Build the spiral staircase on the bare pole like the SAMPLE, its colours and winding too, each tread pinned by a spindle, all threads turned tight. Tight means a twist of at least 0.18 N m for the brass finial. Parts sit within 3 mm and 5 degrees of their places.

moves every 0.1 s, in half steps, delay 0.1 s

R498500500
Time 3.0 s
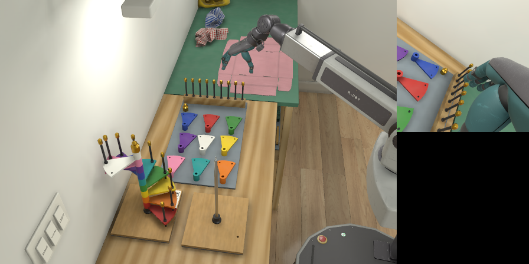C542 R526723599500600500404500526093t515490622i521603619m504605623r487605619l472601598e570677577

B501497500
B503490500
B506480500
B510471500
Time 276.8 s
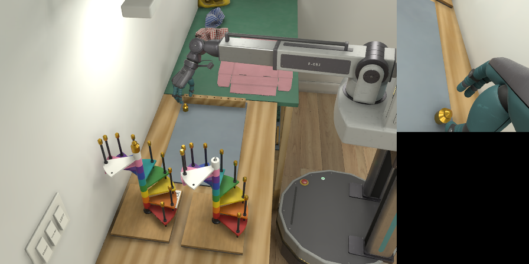C542 R470765608501600499428500430049t514516622i524579623m507579623r492531578l482532570e511712622

hold
hold
hold
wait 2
R500500498
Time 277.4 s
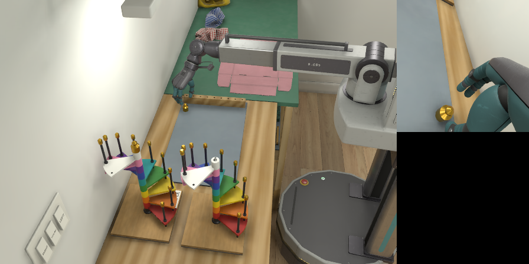C542 R470766608500600499428500430049t514516622i524579623m507579623r492531578l482532570e511714622

hold
hold
hold
R500516502t501503500i500497500m500496500
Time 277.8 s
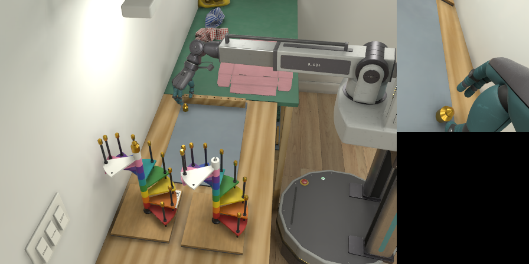C542 R470766608500600499428500430049t514516622i524579623m507579623r492531578l482532570e511714622

R500534500t501505500i500495500m500494500
R500544500i500495500m500494500
R500544500t500503500i500496500m500494500
R500538502t500503500i500496500m500494500
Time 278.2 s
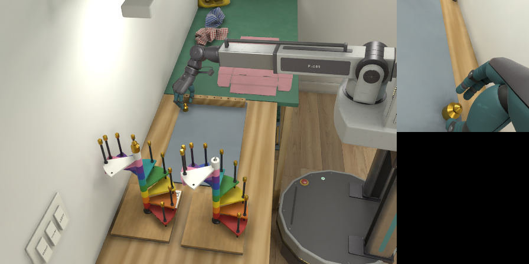C542 R470773608501600499428500430039t515520622i524574623m507573623r492531578l482532570e511719622

R500530502t500504500i500496500m500494500
R498516502t500505500i500496500m500494500
R498504500t500505500i500496500m500494500
R500500500t500505500i500496500m500494500
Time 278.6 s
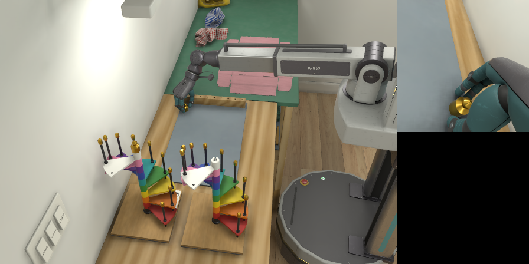C542 R470778608500600499428500430028t515524622i524569623m507566623r492531578l482532570e511724622

Rt500505500i500496500m500494500
Rt500501500i500496500m500499499
Ri500496500
Ri500495499
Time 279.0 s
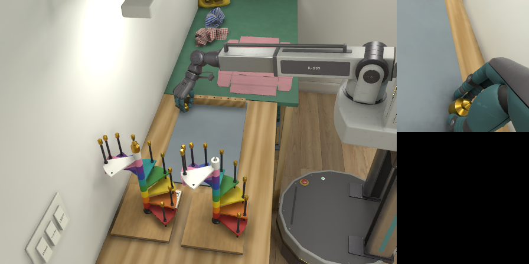C542 R470778608500600499428500430022t516526623i524564623m507563624r492531578l482532570e511724622

Ri500496499
Ri500499500
Rt500508498i499500500m499497499r500500499l501500500
Rt501513496i499498499m499495498r500499496l501499496
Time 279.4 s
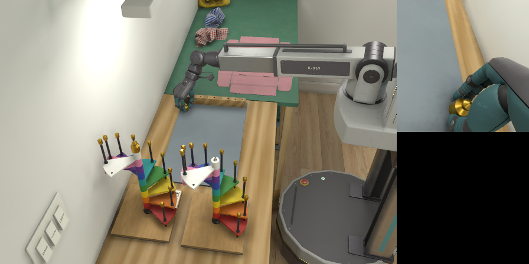C542 R470778608500600499428500430021t515526623i524561623m507563623r492531578l482532570e511725622

Rt501511497i499497499
Ri499495499m500494498r500499496l502499496
Rt500510497r500499496l502500496
Rr500499496l501500496
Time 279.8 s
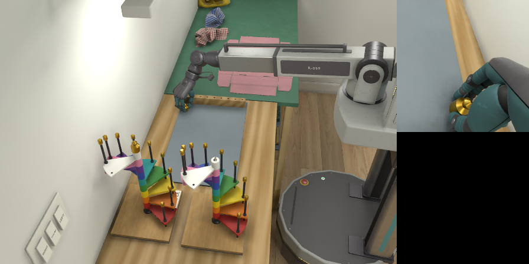C542 R470778608500600499428500430019t516529622i523562623m506563623r492530575l483531566e511725622

R500498502r500499496l501499496
R500484502r500499496l500499496
R500464500r500499496l500500496
R499442494500498498500m500493497r500499496
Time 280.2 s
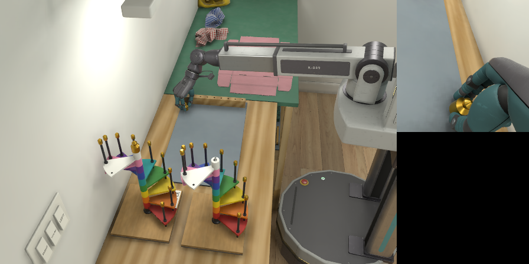C542 R470777608500600499428500430019t515529622i523561623m506563623r492529571l484530561e511723622

R501426485497494497500t501511497r500499496l500500498
R506418464497492497500t502512497i499495499m500492497r500500496
R509420439497490495500t502514496i499494499m499492497l500500499
R513430421495488495500m499491497r500500497
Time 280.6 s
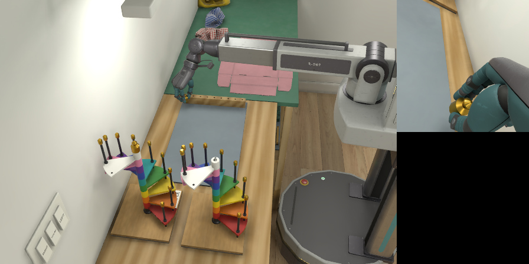C542 R471760602503600498431501427018t515529622i523561623m507563623r492528566l483530557e510711619

R513438415495486497500r500500497
R516444408497486497500
R516448406497486497500t501515495r500501498
R518452406497486497500
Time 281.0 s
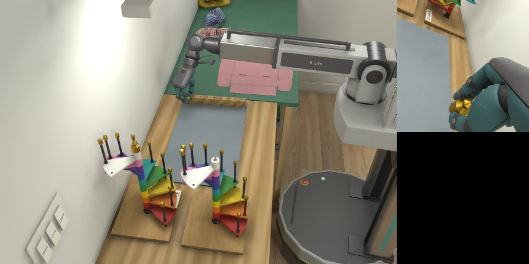C542 R474748585505600497438501421018t515529622i523561622m506562623r492528564l483531556e510699605

R519454405497486497500
R519456403498488498500
R519458403498488498500
R519458403498486498500
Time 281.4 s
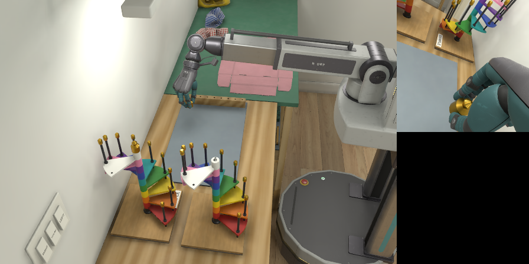C542 R479737561508600497447501415018t515529622i523561622m506563623r492529564l483531556e511690588

R519458405498486498500
R521458405498486498500
R521458405498486500500
R521456405498486500500
